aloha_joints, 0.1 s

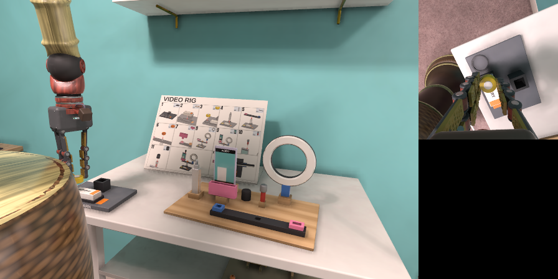R joints -20 10 42 106 -2 20 -46, 438 148 881, 1 -1 -100, 93 -37 1, 29. Torso joints 279. Camera -148 -388 1142, 94 27 -22, 28 -96 3
[-0.356, 0.183, 0.740, 1.857, -0.041, 0.356, -0.797, 0.22, 0.279]

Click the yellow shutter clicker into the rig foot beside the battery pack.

[-0.410, 0.232, 0.755, 1.821, 0.013, 0.323, -0.874, 0.14, 0.279]
